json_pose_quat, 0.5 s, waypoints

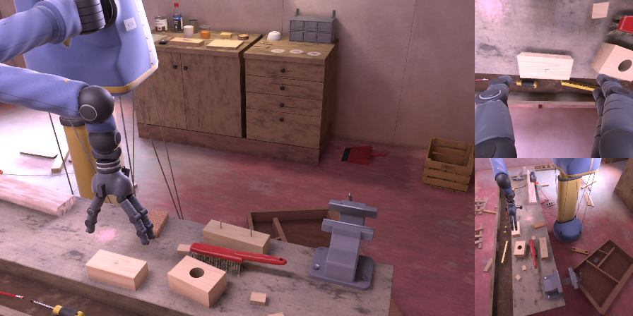R 414 -820 1027, 6 -16 -98, 99 -11 7, 152, tips 0 -92 177, 15 90 178, -15 90 178. Camera 960 -1671 1775, -21 85 -49, 97 22 -3
{"arm": {"position": [0.414, -0.820, 1.027], "rotation": [0.080, 0.743, 0.664, -0.034], "gripper": 0.152, "thumb": [0.000, -0.092, 0.177], "index": [0.015, 0.090, 0.178], "middle": [-0.015, 0.090, 0.178]}}

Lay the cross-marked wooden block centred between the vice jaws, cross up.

{"arm": {"position": [0.394, -0.832, 1.027], "rotation": [0.065, 0.753, 0.654, -0.030], "thumb": [0.000, -0.091, 0.177]}}
